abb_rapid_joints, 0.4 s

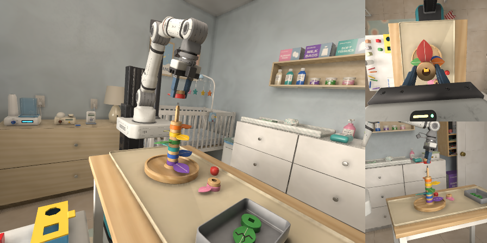R joints 9 25 84 -2 86 -10, 560 -84 321, -26 0 -96, -1 100 0, 45. Torso joints 487. Base. Camera 1093 -462 320, -78 60 -16, 59 80 10
MoveAbsJ [9.2,25.3,84.2,-2.2,85.7,-9.6], vmax, fine, tool0;
g_MoveTo 45.1;
Set_torso [486.7];
Set_base [0.0,0.0,0.0];

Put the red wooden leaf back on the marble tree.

MoveAbsJ [9.3,26.1,86.4,-2.2,82.7,-9.6], vmax, fine, tool0;
g_MoveTo 35.2;
Set_base [0.1,0.0,0.0];
